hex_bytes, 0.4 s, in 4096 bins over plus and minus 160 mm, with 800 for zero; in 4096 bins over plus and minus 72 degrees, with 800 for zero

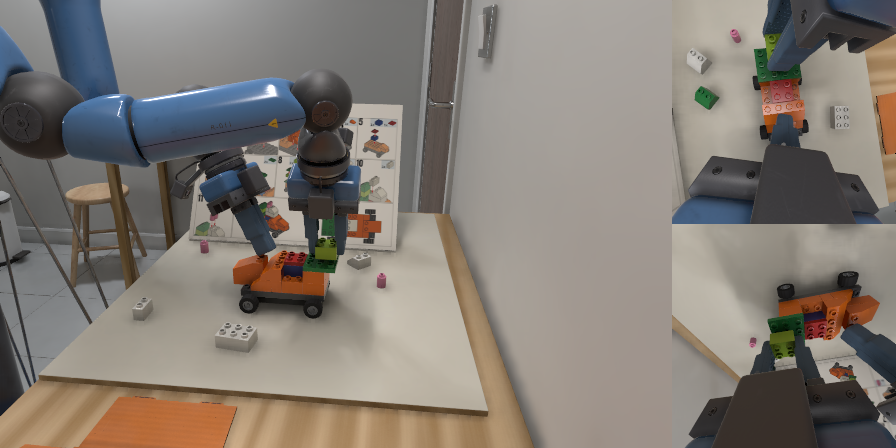R -9 282 656, 4 95 30, -99 0 12, 31. L -106 296 674, 44 88 -21, -41 -1 -91, 0. Base. Camera 396, 1 36 93, 100 -1 0

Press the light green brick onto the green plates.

7FF809849800800800FF1800800800800800800FFF800800800
